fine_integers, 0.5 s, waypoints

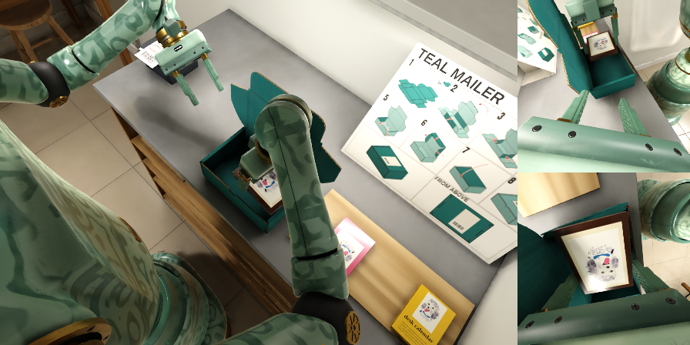R 420 -63 106, 2 18 -98, -100 6 -1, 95. L 453 153 152, -6 -78 -62, -85 36 -38, 55. Base. Camera 180 -262 675, 36 31 -88, 71 -70 4
41961,-6291,10642,-20629,21804,1733,9471,45274,15328,15227,11804,-21702,10032,5533,0,0,0

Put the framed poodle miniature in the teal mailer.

42845,-2689,2492,-21456,21094,1986,9175,49403,14258,17028,13256,-13760,11533,5533,0,0,-1
